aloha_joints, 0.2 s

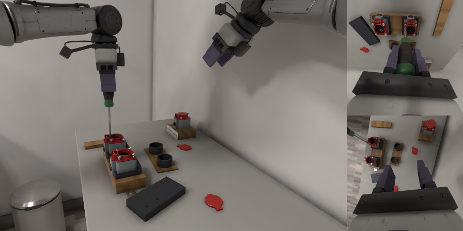R joints -19 37 -16 132 50 -63 -34, 294 -176 346, 29 60 -74, 91 -42 1, 50. L joints -33 -1 -24 128 -13 -96 144, 170 103 259, 2 -2 -100, 81 59 0, 29. Torso joints 691. Base. Camera -353 -271 372, 91 30 -30, 33 -94 4
[-0.579, -0.012, -0.421, 2.238, -0.222, -1.678, 2.520, 0.31, -0.336, 0.653, -0.276, 2.304, 0.868, -1.091, -0.591, 0.53, 0.691, 0.000, 0.000, 0.000]

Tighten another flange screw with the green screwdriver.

[-0.547, 0.039, -0.450, 2.213, -0.173, -1.670, 2.423, 0.00, -0.335, 0.653, -0.275, 2.304, 0.868, -1.091, -0.591, 0.53, 0.691, 0.000, 0.000, 0.000]
